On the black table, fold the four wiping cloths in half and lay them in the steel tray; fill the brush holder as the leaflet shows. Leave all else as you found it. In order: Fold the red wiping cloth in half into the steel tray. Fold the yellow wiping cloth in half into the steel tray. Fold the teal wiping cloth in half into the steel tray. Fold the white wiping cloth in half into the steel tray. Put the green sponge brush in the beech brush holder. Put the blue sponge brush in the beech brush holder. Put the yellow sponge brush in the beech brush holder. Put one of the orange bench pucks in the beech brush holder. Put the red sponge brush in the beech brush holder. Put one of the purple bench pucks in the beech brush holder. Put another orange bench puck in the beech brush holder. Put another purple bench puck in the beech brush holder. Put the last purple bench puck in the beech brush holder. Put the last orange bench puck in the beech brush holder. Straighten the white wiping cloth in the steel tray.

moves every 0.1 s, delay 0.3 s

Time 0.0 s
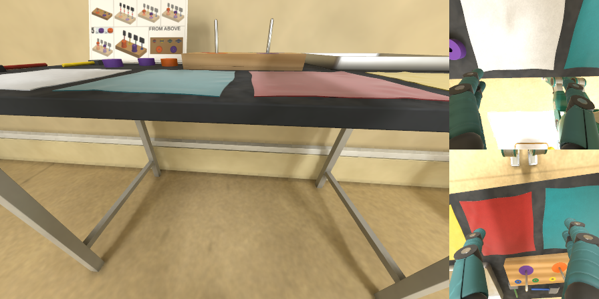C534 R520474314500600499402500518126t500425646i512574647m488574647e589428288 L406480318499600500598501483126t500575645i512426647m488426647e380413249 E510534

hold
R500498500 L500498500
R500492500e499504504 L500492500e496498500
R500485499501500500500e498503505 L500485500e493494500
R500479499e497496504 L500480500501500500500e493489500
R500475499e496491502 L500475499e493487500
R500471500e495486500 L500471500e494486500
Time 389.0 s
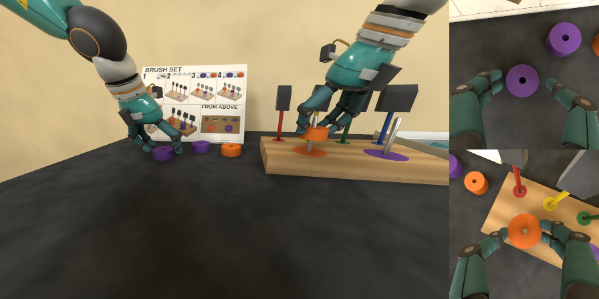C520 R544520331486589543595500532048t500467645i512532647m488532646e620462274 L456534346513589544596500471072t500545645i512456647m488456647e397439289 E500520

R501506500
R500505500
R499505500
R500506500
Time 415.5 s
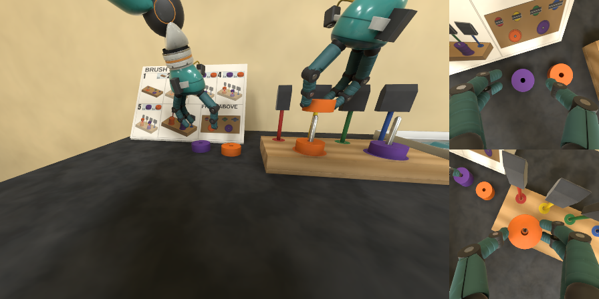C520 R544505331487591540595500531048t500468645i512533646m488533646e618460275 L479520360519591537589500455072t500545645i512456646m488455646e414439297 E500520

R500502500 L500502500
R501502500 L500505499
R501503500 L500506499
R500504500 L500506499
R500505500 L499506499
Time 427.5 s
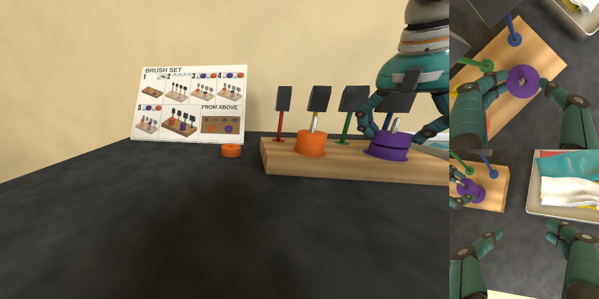C520 R625498296498591542600500506072t500455645i512544647m488544647e623434197 L580519326534591525559500419047t500532645i512467646m488468646e492457285 E500520

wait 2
Lt500488497i500511498m500510498
Lt500496499i500504499m500503499
Lt500501500i500499500m500499500
Lt500502500i500498500m500498500
Lt500503500i500497500m500497500
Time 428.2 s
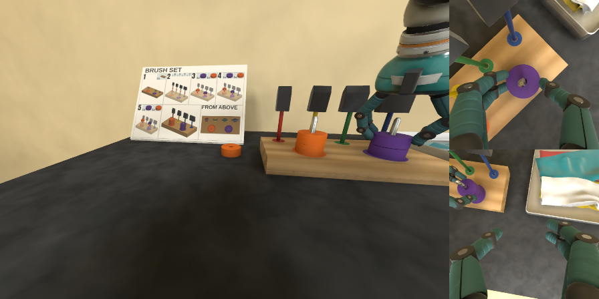C520 R625498296498591542600500506072t500455645i512544647m488544647e623434197 L580520327534591525559500419049t500533645i512466647m488467646e492457285 E500520

Lt500504500i500496500m500496500
Lt500511500i500490500m500489500
Li500492500m500491500
hold
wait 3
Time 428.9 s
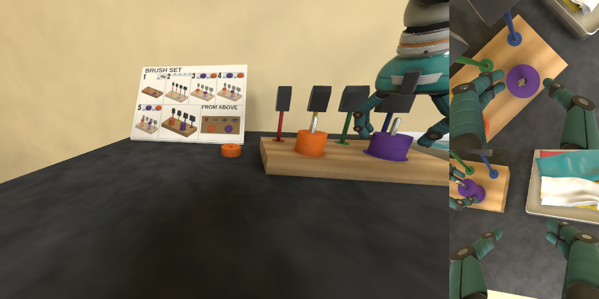C520 R625498296498591542600500506072t500455645i512544647m488544647e623434197 L580520326534591525559500419067t500542645i512458647m488458646e492457285 E500520

L499491499
R499500500 L497481498
R497499500 L490474494
R495500501 L483472489
R491500503 L474474487e470462511
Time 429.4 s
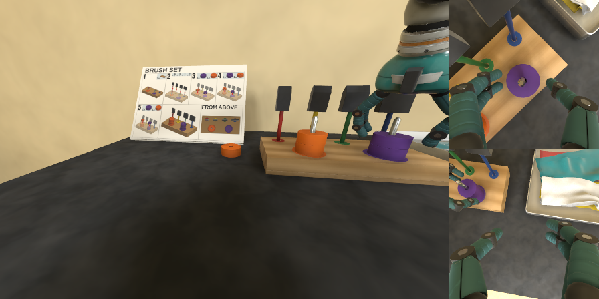C520 R625498296498591542600500506072t500455645i512544647m488544647e623434197 L580517326534591525559500419072t500545645i512456647m488456646e491454285 E500520

R486500505500499500500e502500505 L467480486499500500500
R479500507500498500500 L461486489
R471501510499497500500 L457493493
R469498512500497500500 L456491497e458475506
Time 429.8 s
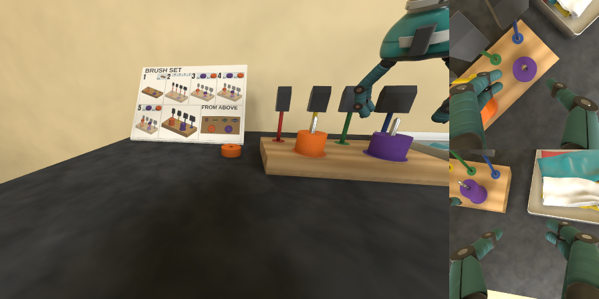C520 R622498297498590543600500506072t500455645i512544647m488544647e623433199 L571505321534590526559501419072t500545645i512456646m488456646e478439290 E500520

R467500512500496501500 L455494497499500500500e458480505
R467500511500496500500 L455495497
R467500511500496500500 L454496498
R466500511500495500500 L454498499
